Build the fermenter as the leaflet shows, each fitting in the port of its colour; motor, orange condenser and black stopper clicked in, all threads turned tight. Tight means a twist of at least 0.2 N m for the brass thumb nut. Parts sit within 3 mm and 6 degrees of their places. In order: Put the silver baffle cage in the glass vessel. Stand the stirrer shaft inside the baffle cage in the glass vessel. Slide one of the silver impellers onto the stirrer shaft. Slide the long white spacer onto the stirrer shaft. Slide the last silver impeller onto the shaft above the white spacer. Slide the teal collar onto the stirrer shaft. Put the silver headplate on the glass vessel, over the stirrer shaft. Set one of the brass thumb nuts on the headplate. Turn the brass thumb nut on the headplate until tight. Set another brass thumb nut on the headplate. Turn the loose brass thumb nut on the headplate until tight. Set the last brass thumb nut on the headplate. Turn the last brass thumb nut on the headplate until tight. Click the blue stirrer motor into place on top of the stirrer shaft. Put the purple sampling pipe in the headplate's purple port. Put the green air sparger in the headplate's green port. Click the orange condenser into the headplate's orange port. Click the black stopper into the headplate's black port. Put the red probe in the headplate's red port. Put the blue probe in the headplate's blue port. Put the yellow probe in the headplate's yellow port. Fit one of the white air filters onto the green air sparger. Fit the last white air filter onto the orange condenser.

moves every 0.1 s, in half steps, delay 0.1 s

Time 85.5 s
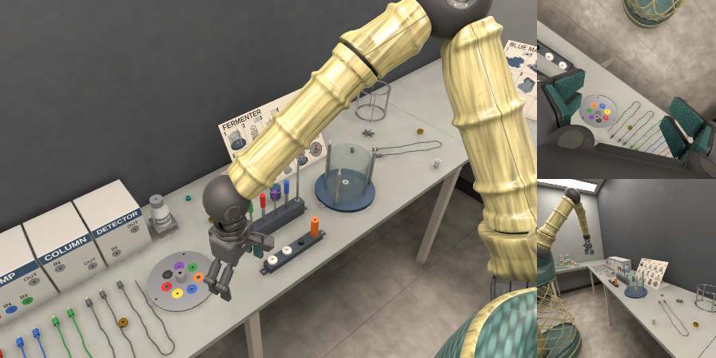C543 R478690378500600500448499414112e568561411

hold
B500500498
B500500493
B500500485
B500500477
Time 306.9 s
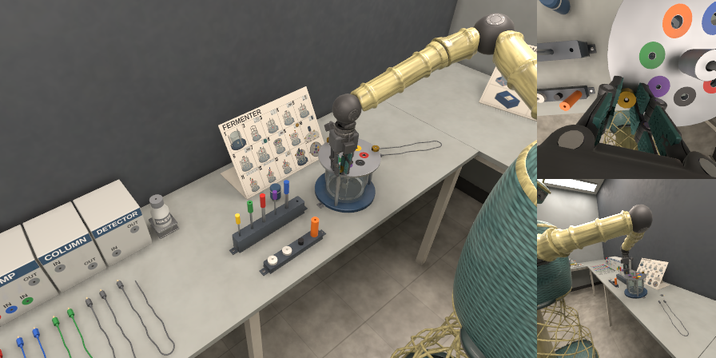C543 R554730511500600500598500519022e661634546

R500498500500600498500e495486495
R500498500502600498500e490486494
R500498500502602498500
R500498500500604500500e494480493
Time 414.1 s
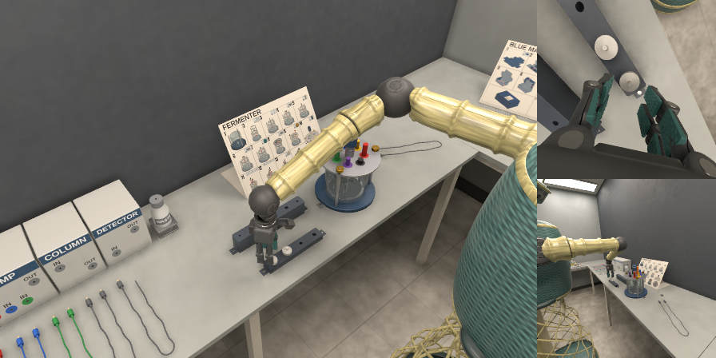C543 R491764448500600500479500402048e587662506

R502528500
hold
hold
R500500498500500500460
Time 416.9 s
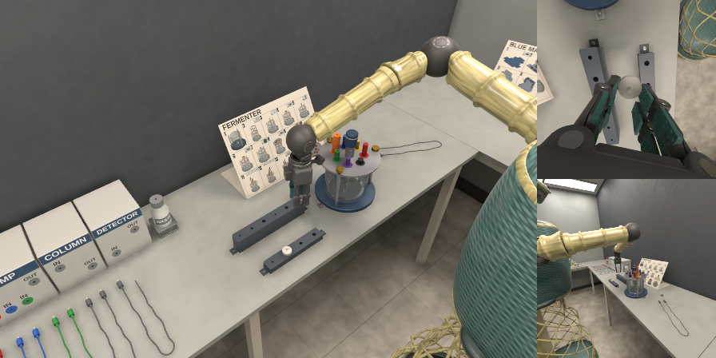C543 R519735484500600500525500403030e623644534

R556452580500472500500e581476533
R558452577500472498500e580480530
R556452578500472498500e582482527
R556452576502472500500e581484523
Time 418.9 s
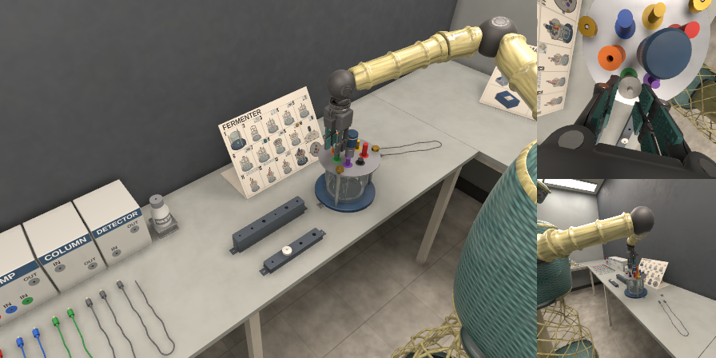C543 R550718524500600500567500426030e665637547

Re496510501
hold
hold
R500500498
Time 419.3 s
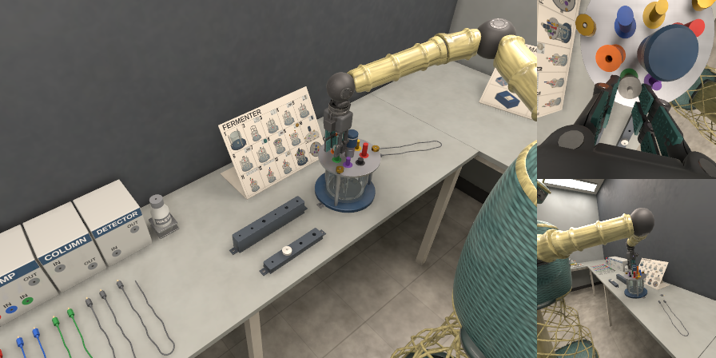C543 R550720524500600500567500426030e665639547

hold
hold
R500510500
R500518500
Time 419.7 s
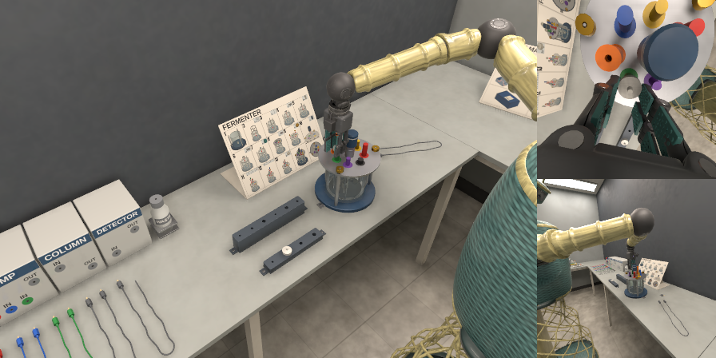C543 R550720524500600500567500426030e665639547

R500516498
hold
hold
R500506500
R500500500500500500510
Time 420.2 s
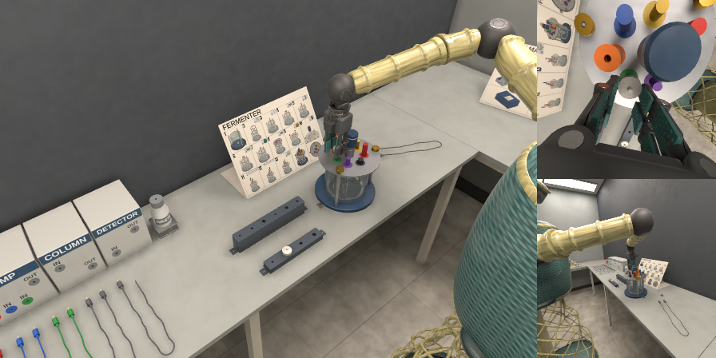C543 R550721524500600501567500426030e665639547

R500500500500500500509
hold
hold
R498496498
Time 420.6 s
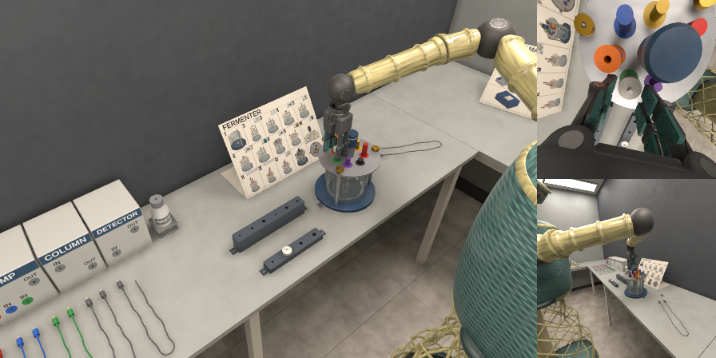C543 R550721524500600500567500426039e665639547

R498486498e500500500
R500474498e502496500
R500460500e508482498
R497454497500502500509e501476496
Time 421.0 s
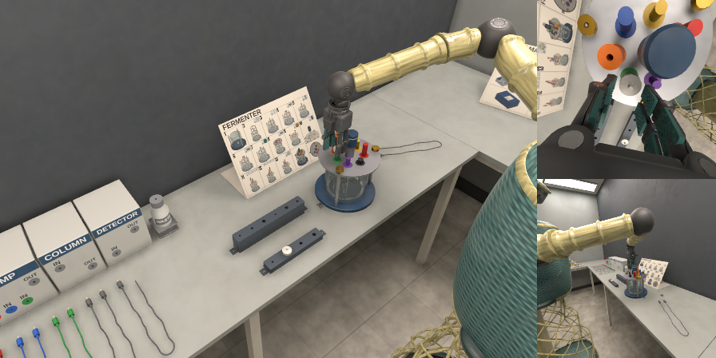C543 R550718524500600500567500426039e665638547

R483464471500512500500e480480492
R467486444500522498500e454486488
R456514428500526498500e437496485
R452538422500528500500e431508484
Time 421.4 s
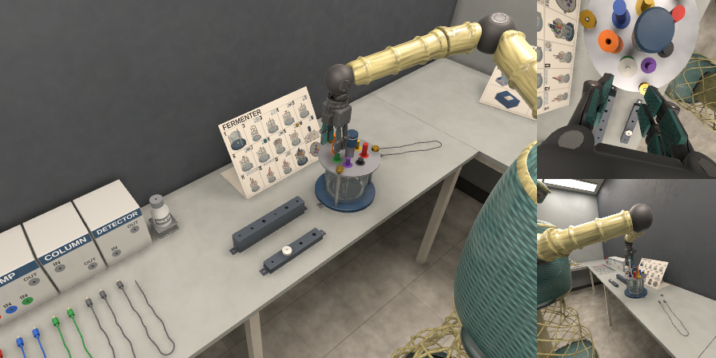C543 R547711518500600500560500420048e661634545

R452550422500530502500e429514483
R455554424500530500500e426516479
R454554422500530500500e425518477
R454552422500530502500e427520475
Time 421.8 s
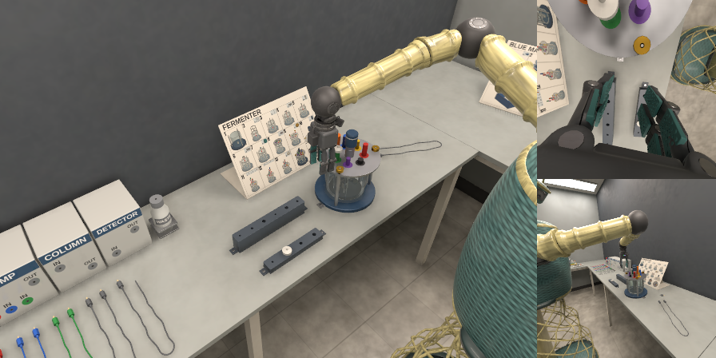C543 R536721501501600500541500409048e644636542

R454552422500530502500e428520473
R454552422500530500500e426526469
R452552422500530500500e425526465
R454554422500530502500e426530463
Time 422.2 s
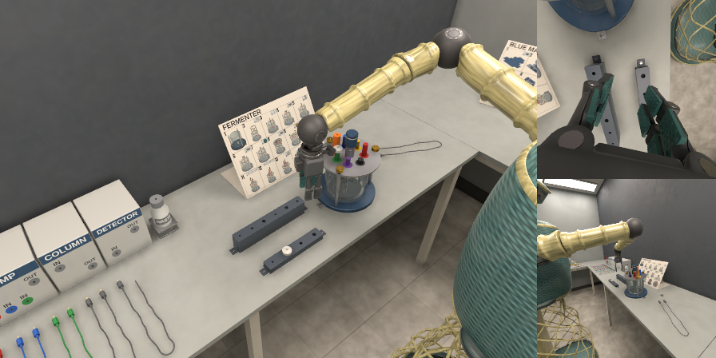C543 R525732484501600500519500402048e627641535

R455552424500530502500e430532462
R455550424498530502500
R457550427500528502500
R461544435500524502500e442528458
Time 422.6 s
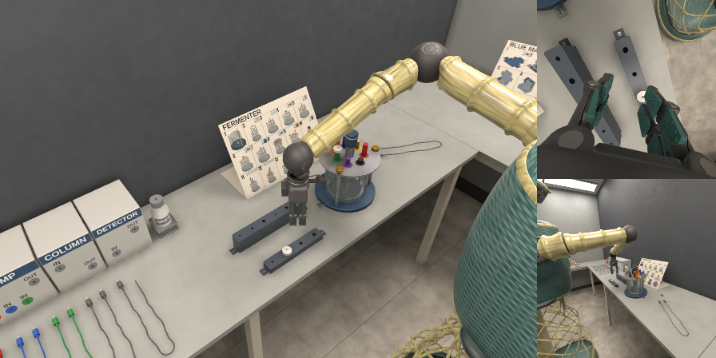C543 R514744468500600500495500400048e611647526

R470532449500518500500e458528468
R480522465500514500500
R491510486
R499504494
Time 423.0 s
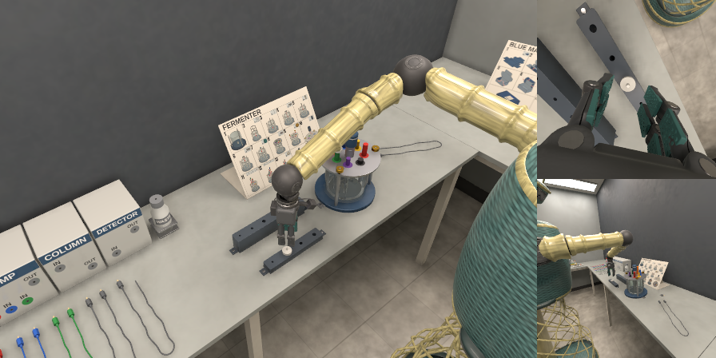C543 R507752456501600500480501402048e600652519

hold
hold
R498516502498500500500
R498534502
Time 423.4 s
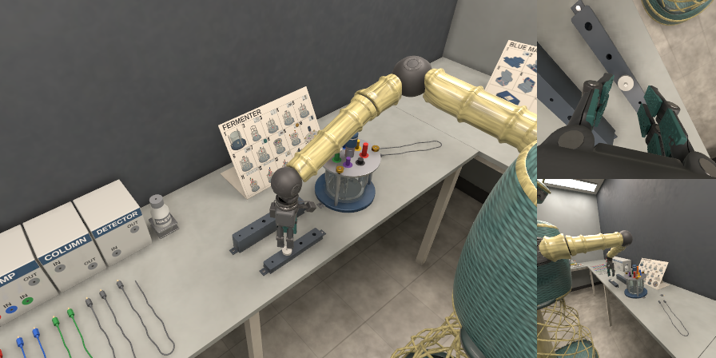C543 R507753456500600500480500402048e599653518

R500550502e496534499
R500556502500500502500e496540499
R500554502e496534501
R500546500e496530499
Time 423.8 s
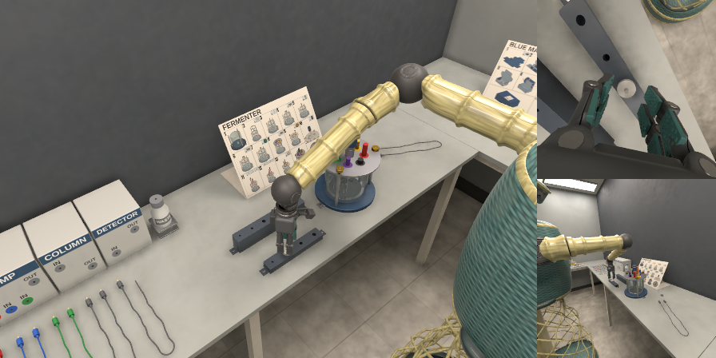C543 R507762456500600500480500402048e599659518

R500528500e498518498
Re500504498
hold
R500498498500500500460
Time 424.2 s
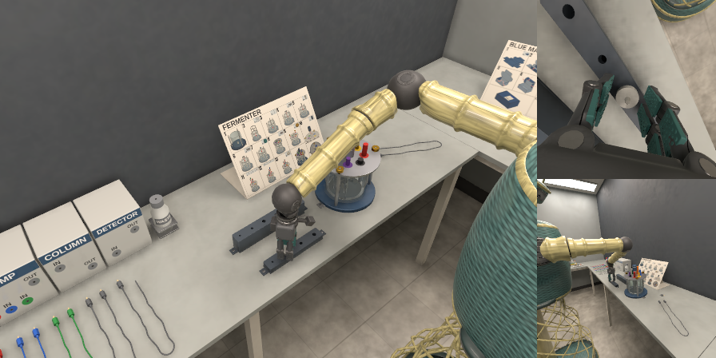C543 R507769457500600500480500402048e598663518

R500500498500500500460
R500500500500500500460
R500500500500500500490
R500500500500500500490
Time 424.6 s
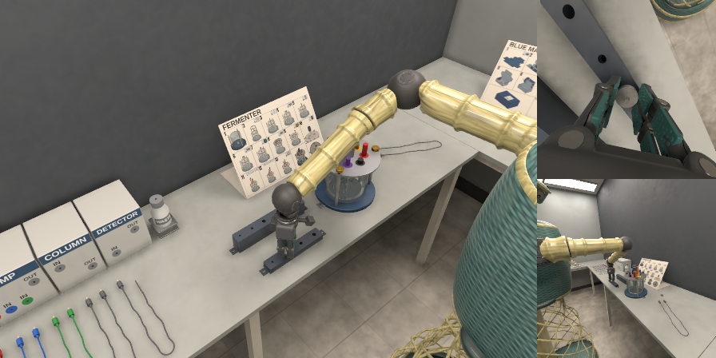C543 R507769456500600500480500402029e598663517

R500500500500500500490
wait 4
R500484500
R500466502
R507444515e518466515
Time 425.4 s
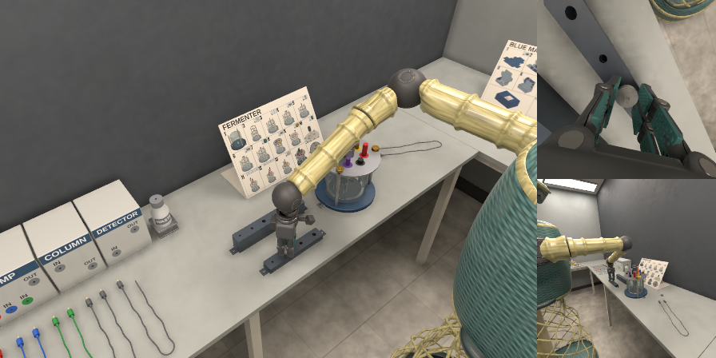C543 R507767456499600499480499402029e598662518

R517430529e532458526
R525428550500502500500e547456537
R533432565500504498500e556456541
R536438572e563462544
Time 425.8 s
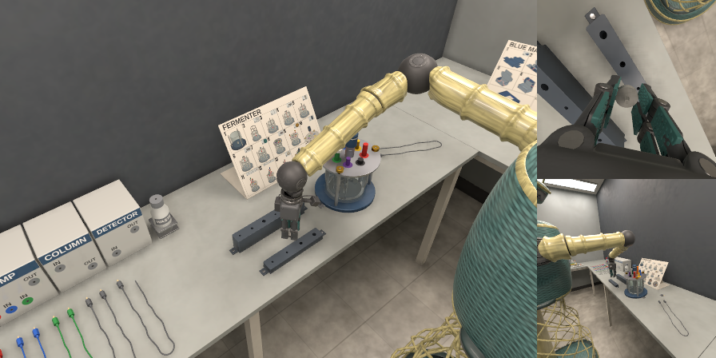C543 R511752465499600500479500402029e605653523

R537440574500502498500e564466541
R537442576e565462537
R539444575500502500500e567464534
R537442574500504500500e568464532
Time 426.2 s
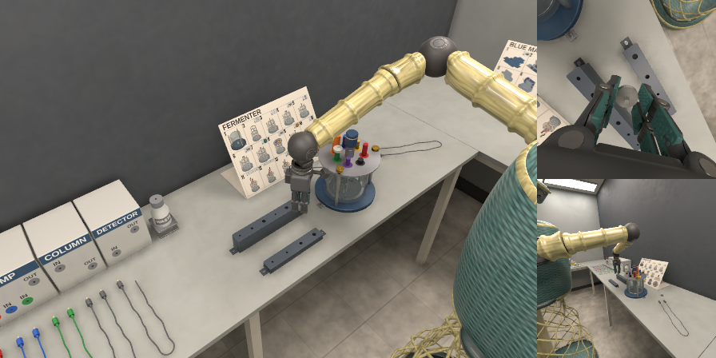C543 R520739481499600500477499403029e619645532

R537442574e566468529
R539444575500502498500e567470526
R537442576500504498500e564474523
R537442576e562476519
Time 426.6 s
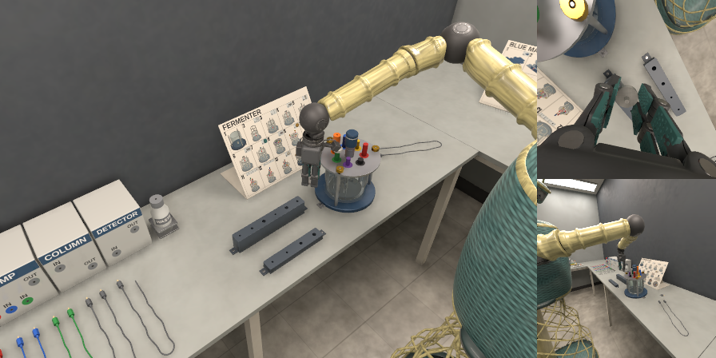C543 R529726498499600499475499403029e635637538

R537442576502502500500e563472517
R537442576502504500500e563474515
R539446575e560480513
R540452579e562484513
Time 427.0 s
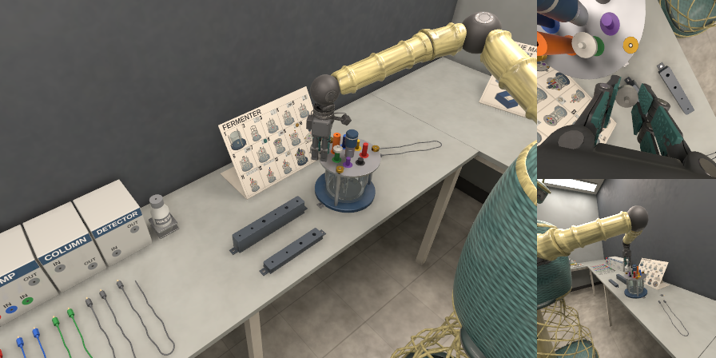C543 R538713514499600500472499404029e650632542

R541460583500502498500e560488511
R540468579500504498500e553490509
R536474572502504500500e547496508
R527482556e536498506
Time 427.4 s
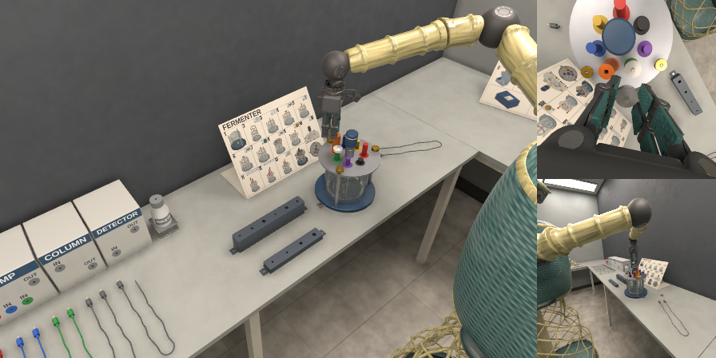C543 R547705532500600499471499404029e663629545

R519490539e521500504
R511496520
hold
hold
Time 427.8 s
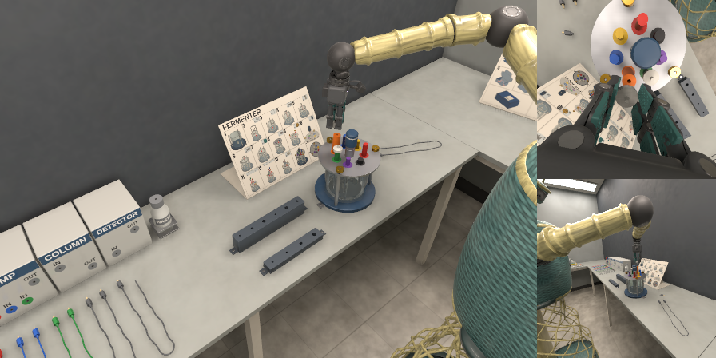C543 R551703539500600500470500405029e669629546

hold
hold
R507514494
R516528490
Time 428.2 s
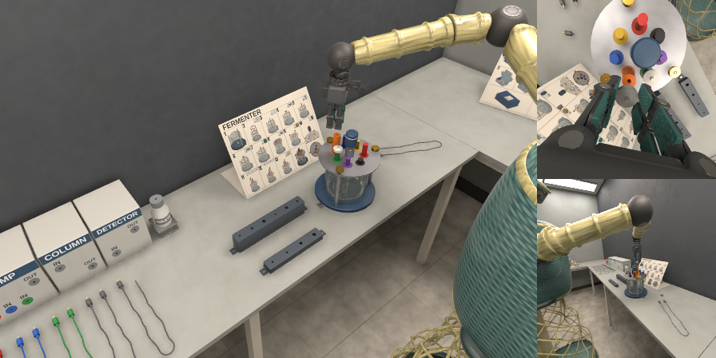C543 R551703539500600500470500405029e669629546

R513528493
R504522499
R500518500498502498500
R500516498e497514503
